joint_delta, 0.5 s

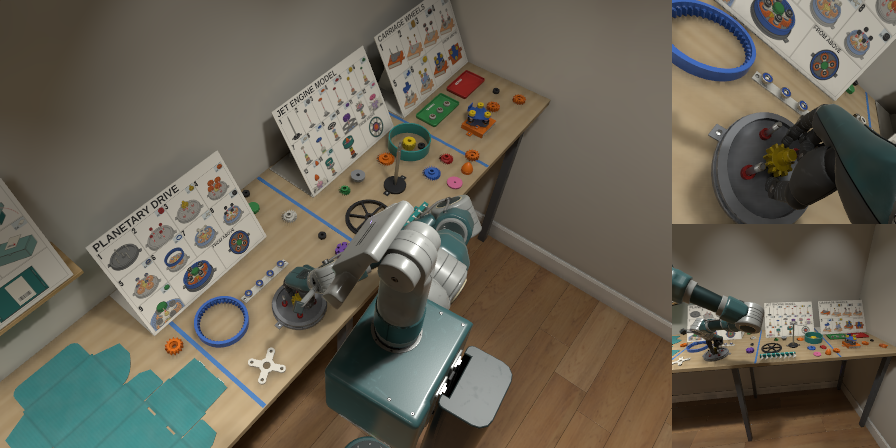R joints 15 60 -55 124 7 -66 76, 405 -198 34, 0 0 -100, 99 -13 0, 27, tips 14 19 124, 15 77 125, 6 44 66, -10 42 58, -22 41 53. Torso joints 827. Base. Camera -95 397 1351, 33 -52 -79, -84 -54 0

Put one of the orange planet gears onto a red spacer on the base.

R508509508520517485495503t501496500i500501500m500499508r500499506l500499505 B500500500
